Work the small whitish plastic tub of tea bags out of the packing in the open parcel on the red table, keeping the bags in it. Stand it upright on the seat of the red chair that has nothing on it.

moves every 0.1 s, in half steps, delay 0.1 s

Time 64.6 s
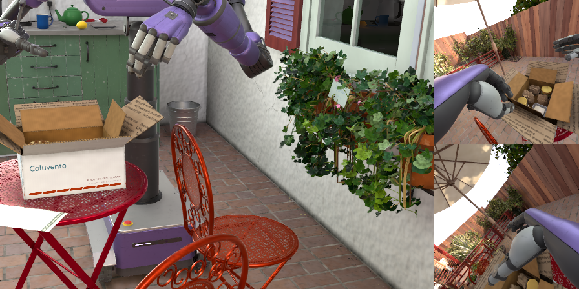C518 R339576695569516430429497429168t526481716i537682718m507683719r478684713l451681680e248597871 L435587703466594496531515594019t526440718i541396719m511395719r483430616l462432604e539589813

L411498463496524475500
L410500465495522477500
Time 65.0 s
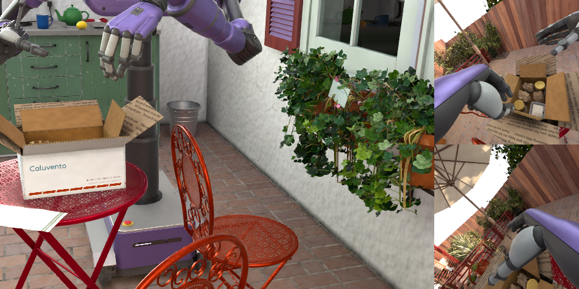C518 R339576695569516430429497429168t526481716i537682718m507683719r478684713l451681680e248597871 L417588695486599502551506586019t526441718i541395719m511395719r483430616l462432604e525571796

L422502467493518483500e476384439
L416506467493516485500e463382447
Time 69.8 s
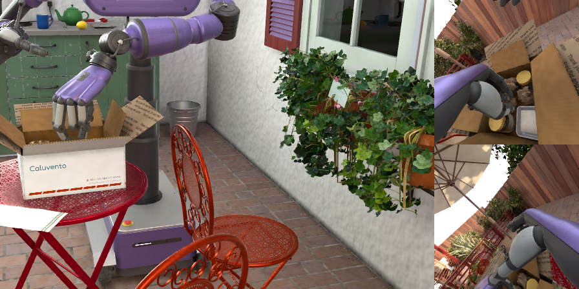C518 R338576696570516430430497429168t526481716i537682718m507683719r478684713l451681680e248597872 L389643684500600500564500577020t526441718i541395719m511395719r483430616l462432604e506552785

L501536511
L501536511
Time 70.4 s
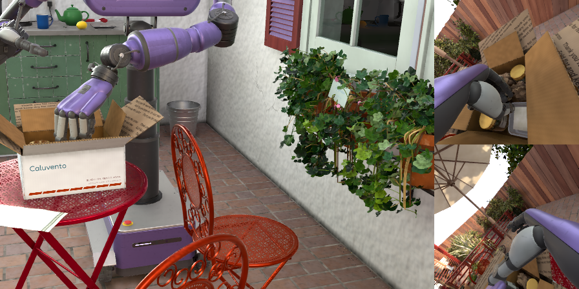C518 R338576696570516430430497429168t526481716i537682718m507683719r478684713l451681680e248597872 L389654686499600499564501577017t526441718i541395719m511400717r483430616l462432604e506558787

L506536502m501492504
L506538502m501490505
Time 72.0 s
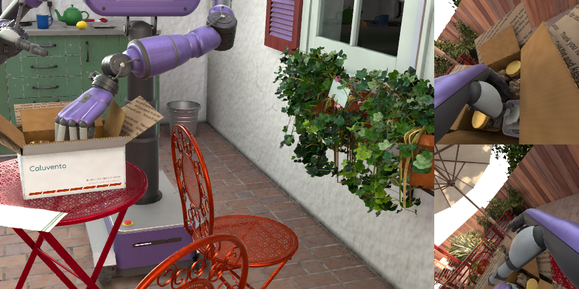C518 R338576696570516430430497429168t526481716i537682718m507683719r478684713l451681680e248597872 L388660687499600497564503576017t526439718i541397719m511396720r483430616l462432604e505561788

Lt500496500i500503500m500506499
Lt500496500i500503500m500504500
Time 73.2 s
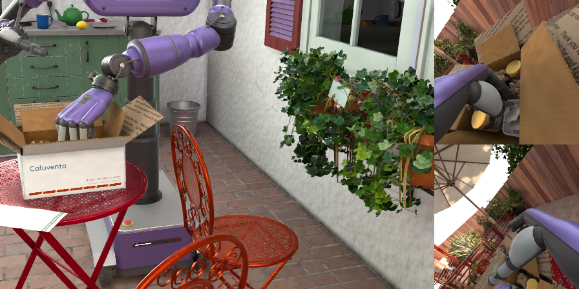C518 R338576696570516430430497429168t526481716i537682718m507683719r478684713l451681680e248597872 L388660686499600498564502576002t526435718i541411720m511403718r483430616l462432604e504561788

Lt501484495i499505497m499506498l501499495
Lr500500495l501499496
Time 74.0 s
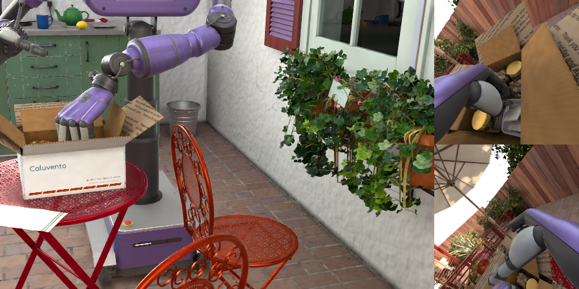C518 R338576695570516430430497429168t526481716i537682718m507683719r478684713l451681680e248597872 L389658686499600498564502577000t527431716i542411719m510406717r483428603l462428593e505560788

L499454496
L498444495r499498497l500499497e485470488
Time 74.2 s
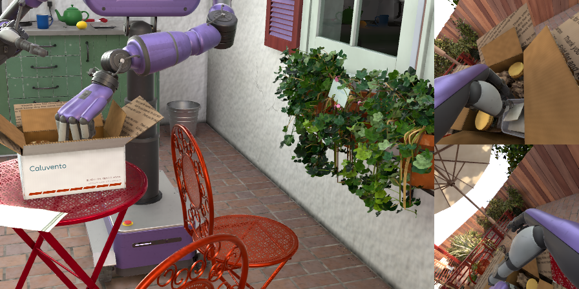C518 R338576695570516430430497429168t526481716i537682718m507683719r478684713l451681680e248597872 L389654685499600499564501577000t527430716i542411719m510405717r483428600l462428590e505559787

L497432497
L498426499r500497499
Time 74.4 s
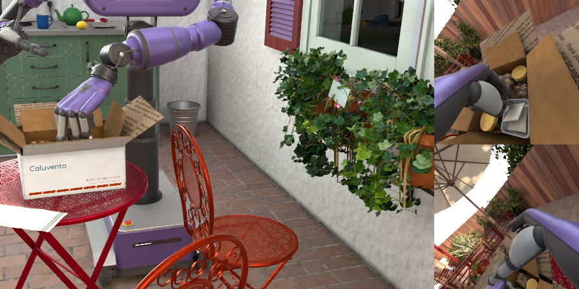C518 R338576695570516430430497429168t526481716i537682718m507683719r478684713l451681680e248597872 L389647684499600499564501577000t527430716i542411719m510405717r482427599l462427589e506554786

L499422502
L501422503
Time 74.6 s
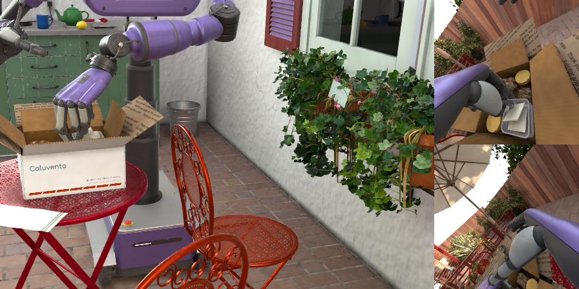C518 R338576695570516430430497429168t526481716i537682718m507683719r478684713l451681680e248597872 L389639684499600499564501577000t527430716i542411719m510405717r483425598l462427589e508551784

L499426502e492462487
L499434504
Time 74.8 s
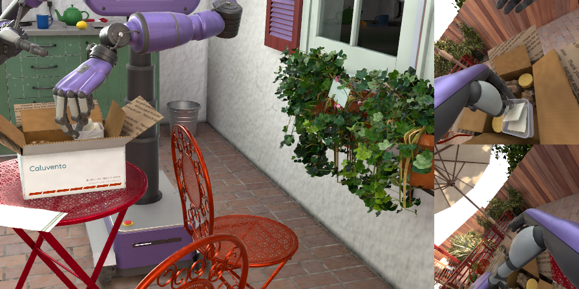C518 R338576695570516430430497429168t526481716i537682718m507683719r478684713l451681680e248597872 L389633684499600499564502577000t527430716i542411719m510405717r483425598l462427589e509549784

L499446504
L499460504
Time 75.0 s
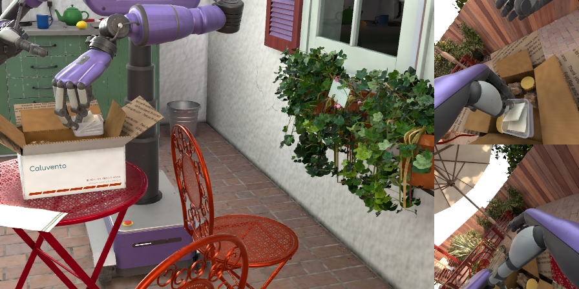C518 R338576695570516430430497429168t526481716i537682718m507683719r478684713l451681680e248597872 L389625684499600499564501577000t527430716i542411719m510405717r483425598l462427589e510543782

L499478504
L499492504
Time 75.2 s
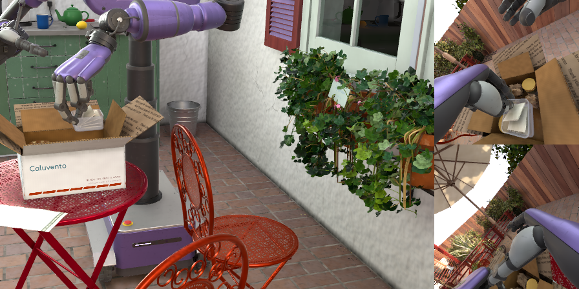C518 R338576695570516430430497429168t526481716i537682718m507683719r478684713l451681680e248597872 L389623684500600499564501577000t527430716i542411719m510405717r483425598l462427589e510542782

hold
hold
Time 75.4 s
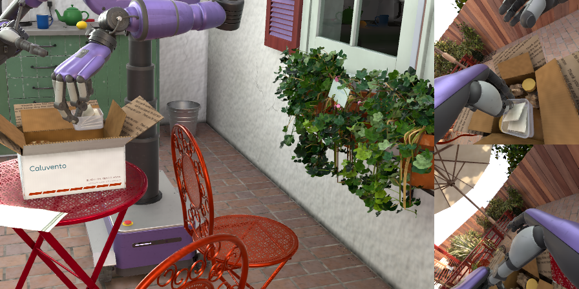C518 R338576695570516430430497429168t526481716i537682718m507683719r478684713l451681680e248597872 L389623684500600500564500577000t527430716i542411719m510405717r483425598l462427589e510542782

L499476504
L499454504
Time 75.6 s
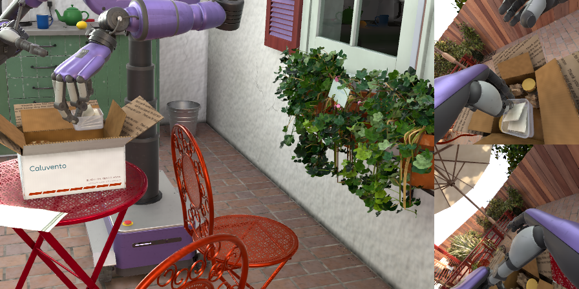C518 R338576695570516430430497429168t526481716i537682718m507683719r478684713l451681680e248597872 L389622684500600500564500577000t527430716i542411719m510405717r483425598l462427589e510542782

L499430504
L501416504e492460491
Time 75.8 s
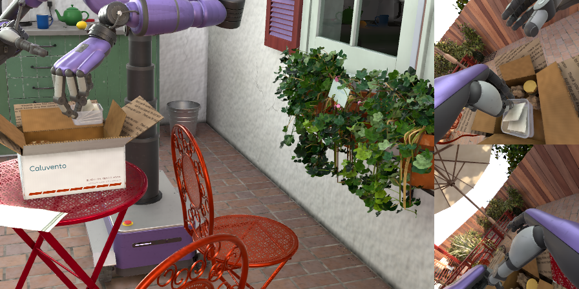C518 R338576695570516430430497429168t526481716i537682718m507683719r478684713l451681680e248597872 L389615685499600499564501577000t527430716i542411719m510405717r483425598l462427589e511539781

L508396501e498448489
L519386500e507446492
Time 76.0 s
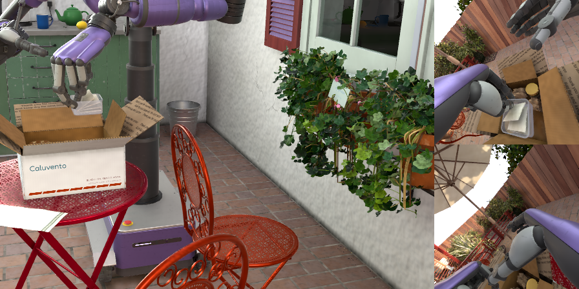C518 R338576695570516430430497429168t526481716i537682718m507683719r478684713l451681680e248597872 L389604684499600499564502577000t527430716i542411719m510405717r483425598l462427589e512532780

L553398499503494499500e529454495
L589420494503486499500e558460503
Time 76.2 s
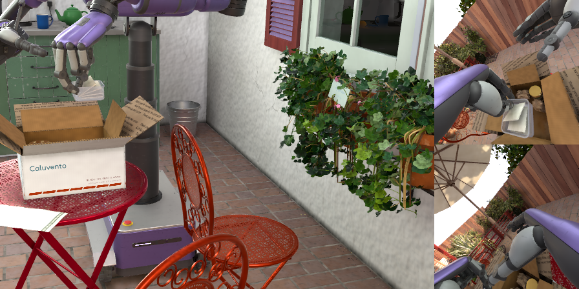C518 R338576695570516430430497429168t526481716i537682718m507683719r478684713l451681680e248597872 L393593684500600498562502578000t527430716i542411719m510405717r483425598l462427589e517526779

L615456491503472499500e576452507
L623484492504462499500e575460511
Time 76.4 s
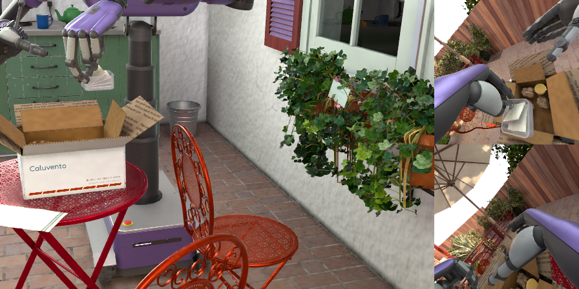C518 R338576696570516430430497429168t526481716i537682718m507683719r478684713l451681680e248597872 L405587683499600497554503584000t527430716i542411719m510405717r483425598l462427589e527520780

L623500492506458500500e565482514
L623502492505458498500
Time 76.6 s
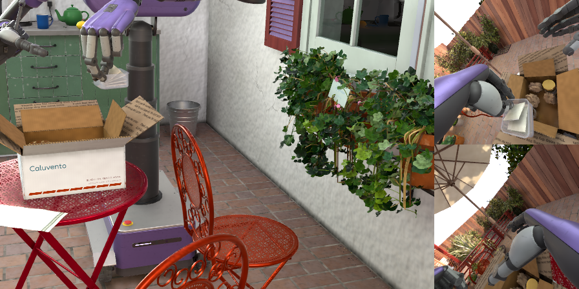C518 R338576695570516430430497429168t526481716i537682718m507683719r478684713l451681680e248597872 L418587682498600498540503592000t527430716i542411719m510405717r483425598l462427589e536518783

L623502492506458496500
L623504493506456496500
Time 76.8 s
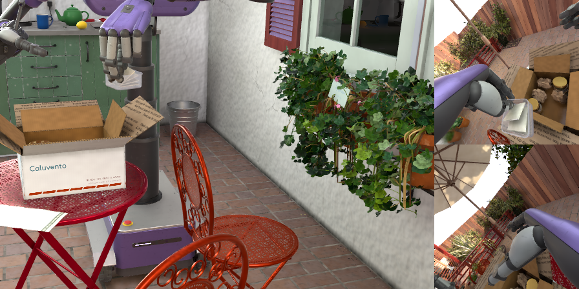C518 R339576695570516430430497429168t526481716i537682718m507683719r478684713l451681680e248597872 L431587681498600498525503597000t527430716i542411719m510405717r483425598l462427589e544518785

L619504492506456496500e535498514
L622502491504456495500e532494513
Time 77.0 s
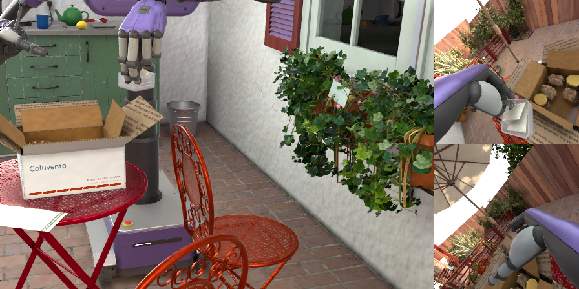C518 R338576695570516430430497429168t526481716i537682718m507683719r478684713l451681680e248597872 L444588680497600498508502600000t527430716i542411719m510405717r483425598l462427589e550518787

L622500491504456495500e526494511
L623504492504456495500
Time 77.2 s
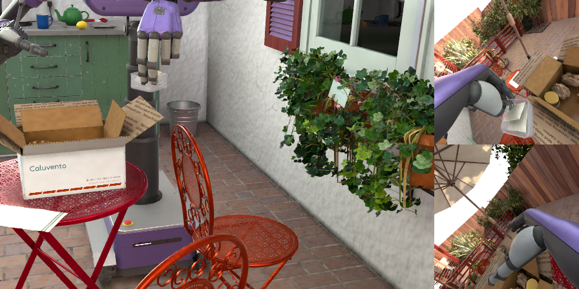C518 R338576696570516430430497429168t526481716i537682718m507683719r478684713l451681680e248597872 L457588679497600498492502600000t527430716i542411719m510405717r483425598l462427589e555516790

L622504491504456495500
L621504493506456496500e511504506
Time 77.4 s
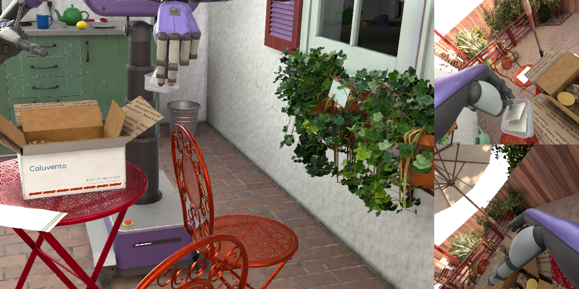C518 R338576695570516430430497429168t526481716i537682718m507683719r478684713l451681680e248597872 L470588678497600498475502597000t527430716i542411719m510405717r483425598l462427589e560517792

L623506493506456496500e509502505
L620508495504456495500e507504504
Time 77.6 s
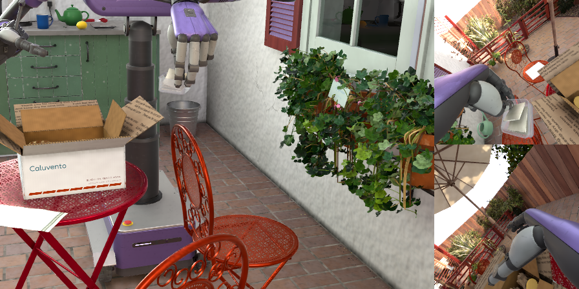C518 R338576695570516430430497429168t526481716i537682718m507683719r478684713l451681680e248597872 L479589677497600498464500593000t527430716i542411719m510405717r483425598l462427589e561517793

L619520498504456495500e505510504
L618530502502456494500e503518503
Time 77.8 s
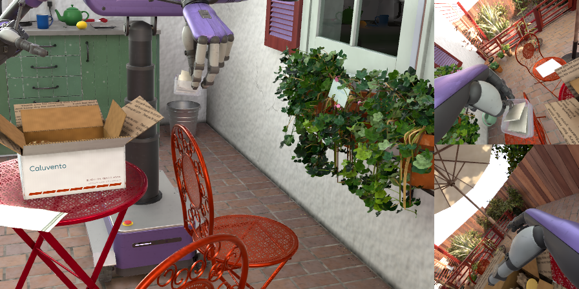C518 R338576696570516430430497429168t526481716i537682718m507683719r478684713l451681680e248597872 L495590676498600499445500584000t527430716i542411719m510405717r483425598l462427589e566517795

L614544507502456494500e499530502
L606558513501456496500e496540501
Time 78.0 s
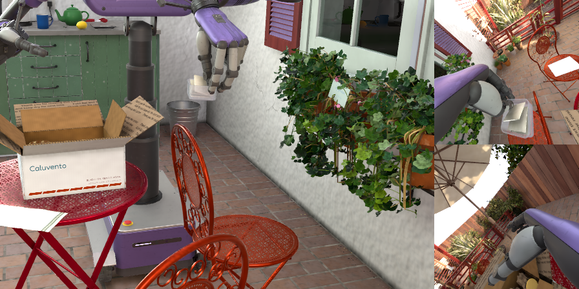C518 R338576695570516430430497429168t526481716i537682718m507683719r478684713l451681680e248597872 L507595677498600499433500574000t527430716i542411719m510405717r483425598l462427589e568519797

L595572520503456497500e490544499
L583584524503454497500e480552495
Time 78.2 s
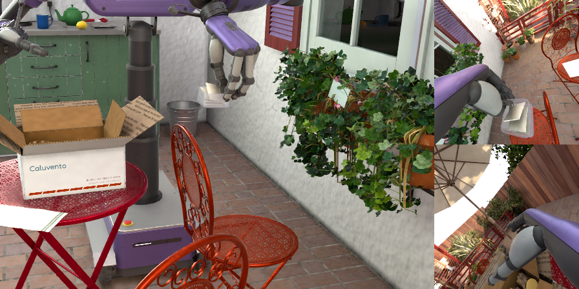C518 R338576696570516430430497429168t526481716i537682718m507683719r478684713l451681680e248597872 L518602679498600499421499562000t527430716i542411719m510405717r483425598l462427589e570523798

L571594528502454494500e471560492
L557604532502456494500e463564490
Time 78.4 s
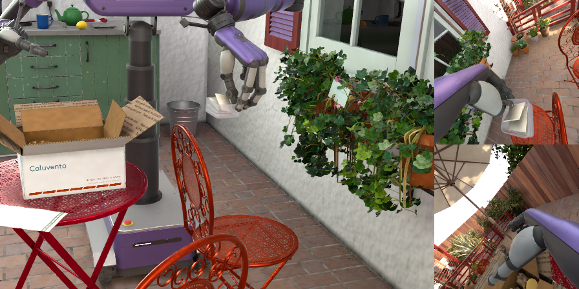C518 R338576696570516430430497429168t526481716i537682718m507683719r478684713l451681680e248597872 L526612681498600499412498547000t527430716i542411719m510405717r483425598l462427589e569528799

L545608536501456496500e455568484
L538610538501456496500e451570488
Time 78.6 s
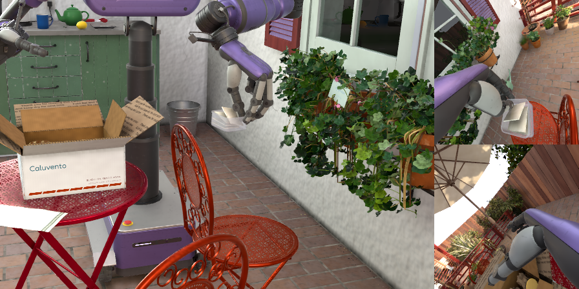C518 R338576696570516430430497429168t526481716i537682718m507683719r478684713l451681680e248597872 L529621684498600499407499536000t527430716i542411719m510405717r483425598l462427589e568531799

L533612539501456496500e445572488
L531614540501458496500e443574489
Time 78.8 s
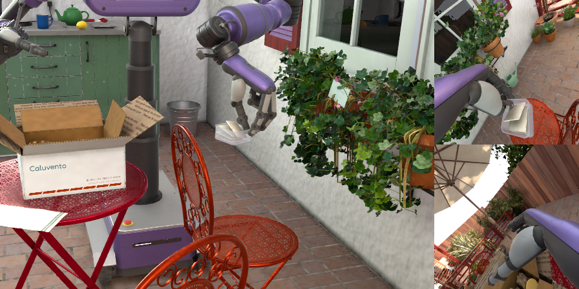C518 R338576696570516430430497429168t526481716i537682718m507683719r478684713l451681680e248597872 L534635688498600499401499516000t527430716i542411719m510405717r483425598l462427589e564542799

L532616543501466496500e449572495
L534620543501476496500e459570503
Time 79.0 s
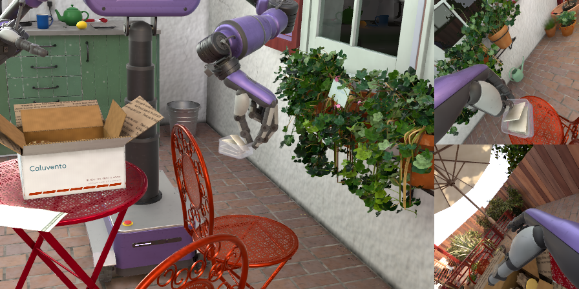C518 R338576695570516430430497429168t526481716i537682718m507683719r478684713l451681680e248597872 L537645691499600499400499505000t527430716i542411719m510405717r483425598l462427589e563545799

L534620541501488498500e471566511
L532620543e480564516
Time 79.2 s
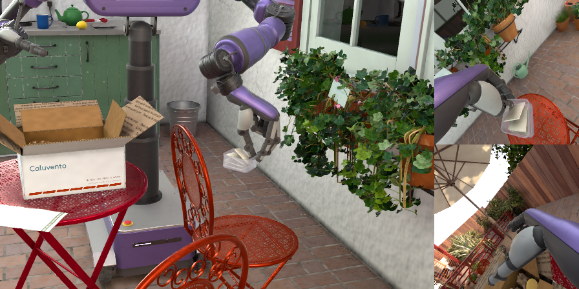C518 R338576696570516430430497429168t526481716i537682718m507683719r478684713l451681680e248597872 L541661697499600500400499497000t527430716i542411719m510405717r483425598l462427589e560555801

L529620539498500499500e479562518
L524622534e469568517
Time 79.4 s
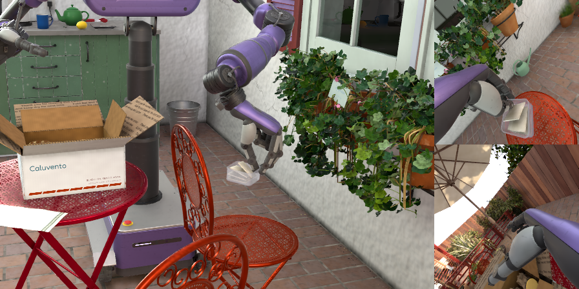C518 R338576696570516430430497429168t526481716i537682718m507683719r478684713l451681680e248597872 L545674701499600501400499496000t527430716i542411719m510405717r483425598l462427589e560561804

L521620526e452574515
L516618522e442570510
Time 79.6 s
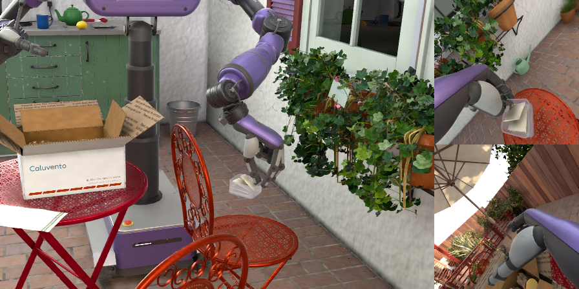C518 R338576696570517430430497429168t526481716i537682718m507683719r478684713l451681680e248597872 L547688703499600501400499496000t527430716i542411719m510405717r483425598l462427589e558568807

L509606518e434558501
L506594513e427550496
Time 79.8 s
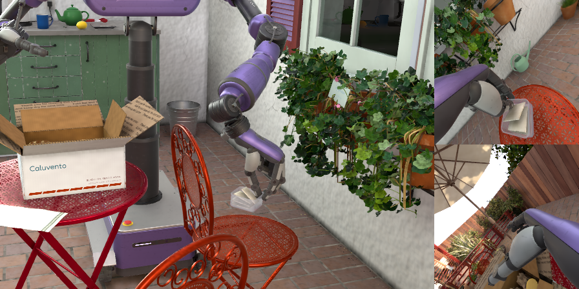C518 R338576696570517430430497429168t526481716i537682718m507683719r478684713l451681680e248597872 L548700705499600502400499496000t527430716i542411719m510405717r483425598l462427589e553574808

L502578507e424542493
L502562505e425536491
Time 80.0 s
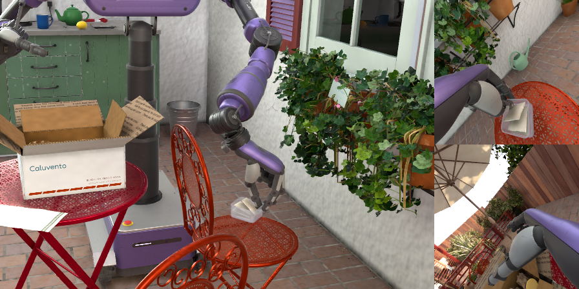C518 R338576696570516430430497429168t526481716i537682718m507683719r478684713l451681680e248596872 L549710705499600502400499496000t527430716i542411719m510405717r483425598l462427589e547578808

L501546504e431530491
L499530504e439524487
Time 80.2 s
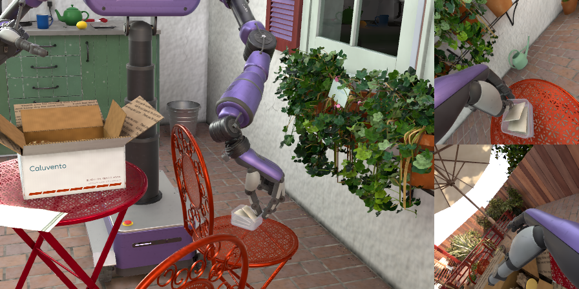C518 R338576695570516430430497429168t526481716i537682718m507683719r478684713l451681680e248597872 L549716705499600501400499496000t527430716i542411719m510405717r483425598l462427589e543580808

L499514504
hold
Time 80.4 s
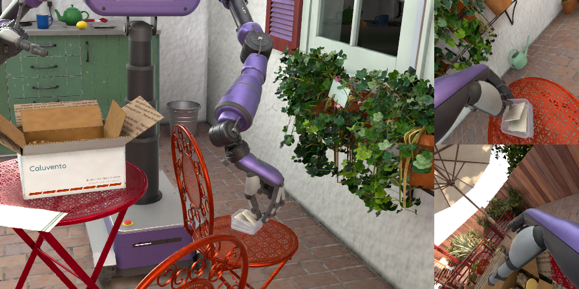C518 R338576695570516430430497429168t526481716i537682718m507683719r478684713l451681680e248597872 L549718705499600500400499496000t527430716i542411719m510405717r483425598l462427589e542582808

hold
L499496504
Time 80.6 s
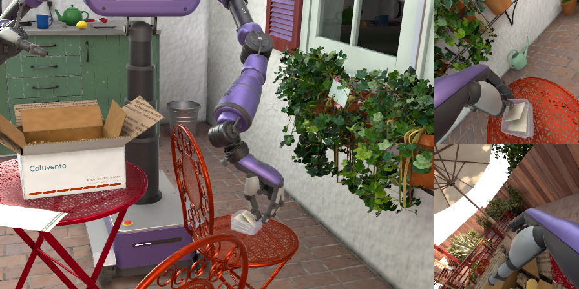C518 R338576696570516430430497429168t526481716i537682718m507683719r478684713l451681680e248597872 L549718705500600500400500497000t527430716i542411719m510405717r483425598l462427589e542582808

hold
hold
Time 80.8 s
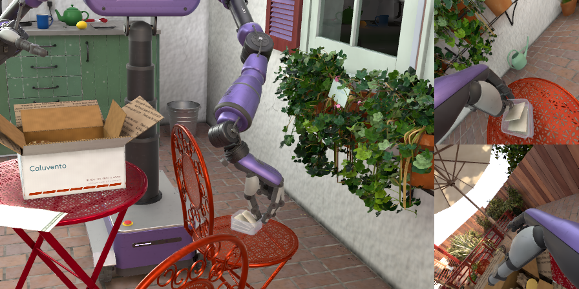C518 R338576695570516430430497429168t526481716i537682718m507683719r478684713l451681680e248597872 L549718705500600500400500497000t527430716i542411719m510405717r483425598l462427589e542582808

L499496502
L497496501
hold
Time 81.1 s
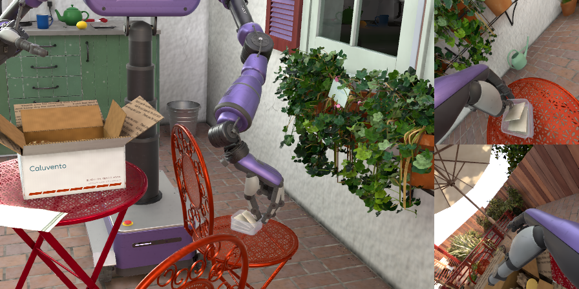C518 R338576696570516430430497429168t526481716i537682718m507683719r478684713l451681680e248597872 L549718705500600500400500497000t527430716i542411719m510405717r483425598l462427589e542582808

hold
hold
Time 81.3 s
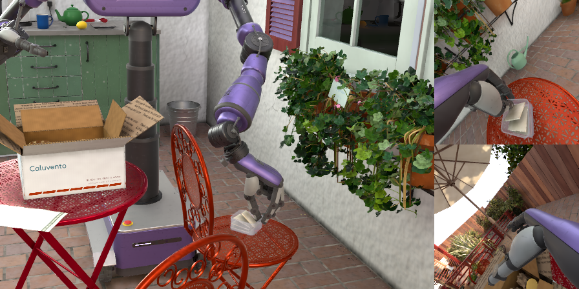C518 R338576695570516430430497429168t526481716i537682718m507683719r478684713l451681680e248597872 L549718705500600500400500497000t527430716i542411719m510405717r483425598l462427589e542582808

L499498504
L499502504
L499506504
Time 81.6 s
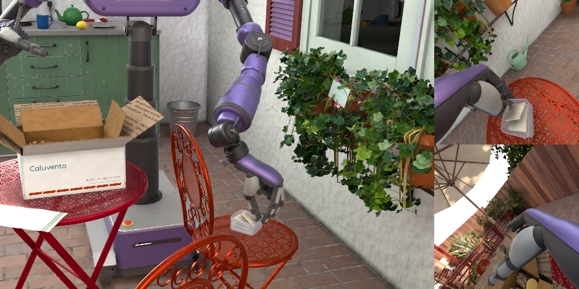C518 R338576695570516430430497429168t526481716i537682718m507683719r478684713l451681680e248597872 L549718705500600500400500497000t527430716i542411719m510405717r483425598l462427589e541582808

L501506504
L501506504
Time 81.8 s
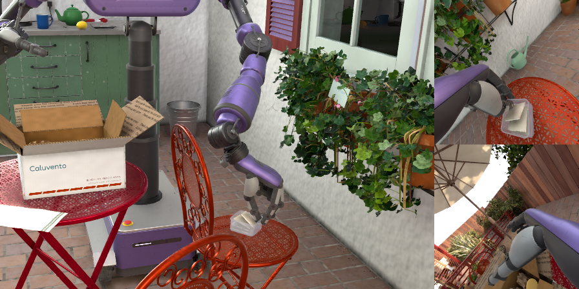C518 R338576695570516430430497429168t526481716i537682718m507683719r478684713l451681680e248597872 L548719705500600500400500497000t527430716i542411719m510405717r483425598l462427589e540583808

L501506504
L499506504
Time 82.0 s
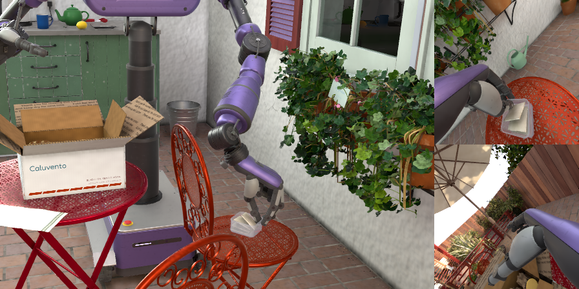C518 R338576696570516430430497429168t526481716i537682718m507683719r478684713l451681680e248597872 L549720705499600500400499497000t527430716i542411719m510405717r483425598l462427589e539583808

L501506504
L498506506
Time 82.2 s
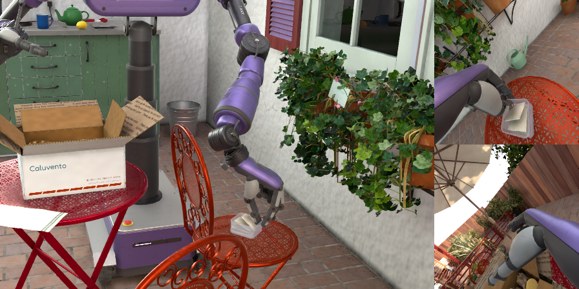C518 R338576695570516430430497429168t526481716i537682718m507683719r478684713l451681680e248597872 L549722705499600500400499497000t527430716i542411719m510405717r483425598l462427589e538583808

L498504506
L499504504
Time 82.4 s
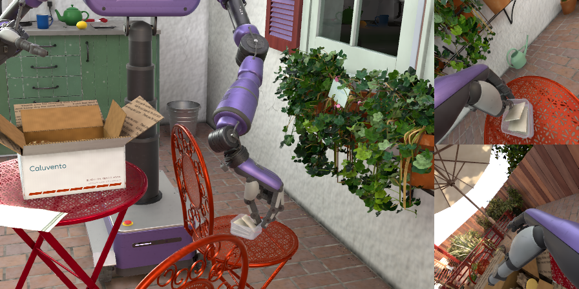C518 R338576695570516430430497429168t526481716i537682718m507683719r478684713l451681680e248597872 L549723705500600500400500497000t527430716i542411719m510405717r483425598l462427589e537584808

L499504504
L499506504
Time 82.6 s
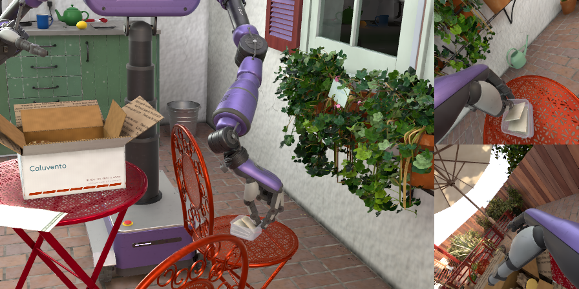C518 R338576696570516430430497429168t526481716i537682718m507683719r478684713l451681680e248597872 L549724705500600500400500497000t527430716i542411719m510405717r483425598l462427589e535584807

L501504504
L500504506
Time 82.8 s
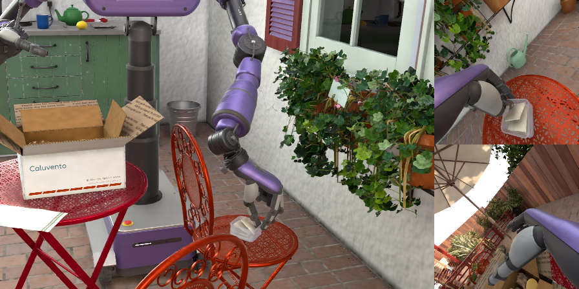C518 R338576695570516430430497429168t526481716i537682718m507683719r478684713l451681680e248597872 L549725705499600500400499497000t527430716i542411719m510405717r483425598l462427589e534585807

L498502506
L498504506
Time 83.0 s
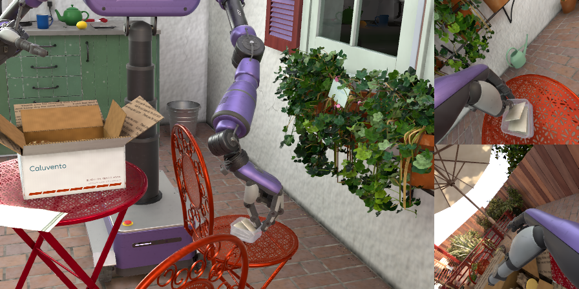C518 R338576695570516430430497429168t526481716i537682718m507683719r478684713l451681680e248597872 L549726705500600500400500497000t527430716i542411719m510405717r483425598l462427589e533585807

L498504506
L499504508
